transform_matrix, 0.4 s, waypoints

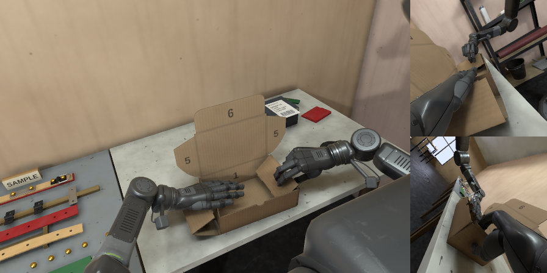R 441 -140 55, 36 50 -79, 8 83 56, 28, tips 14 27 123, 23 71 125, 6 70 124, -10 41 60, -21 40 55. L 459 72 6, -16 -39 -91, -4 92 -39, 27, tips 50 -105 75, 26 -141 100, 4 -153 102, -18 -145 97, -40 -122 86. Base. Camera -41 252 658, 77 -27 -58, -40 -91 -10
right matrix: -0.928 0.078 0.363 0.441 0.264 0.826 0.497 -0.140 -0.261 0.558 -0.788 0.055; gripper: 0.028; thumb: 0.014 0.027 0.123; index: 0.023 0.071 0.125; middle: 0.006 0.070 0.124; ring: -0.010 0.041 0.060; little: -0.021 0.040 0.055
left matrix: -0.986 -0.035 -0.160 0.459 0.031 0.919 -0.393 0.072 0.161 -0.392 -0.906 0.006; gripper: 0.027; thumb: 0.050 -0.105 0.075; index: 0.026 -0.141 0.100; middle: 0.004 -0.153 0.102; ring: -0.018 -0.145 0.097; little: -0.040 -0.122 0.086
base: 0.000 0.000 0.000

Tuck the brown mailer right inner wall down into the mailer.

right matrix: -0.933 0.077 0.351 0.439 0.250 0.840 0.482 -0.138 -0.258 0.538 -0.803 0.030; gripper: 0.023; thumb: 0.017 0.029 0.123; index: 0.023 0.066 0.124; middle: 0.006 0.066 0.123; ring: -0.010 0.041 0.061
left matrix: -0.983 -0.045 -0.179 0.456 0.028 0.922 -0.387 0.074 0.183 -0.385 -0.905 -0.004; gripper: 0.028; thumb: 0.051 -0.104 0.076; index: 0.027 -0.144 0.096; middle: 0.005 -0.154 0.102; little: -0.041 -0.120 0.088
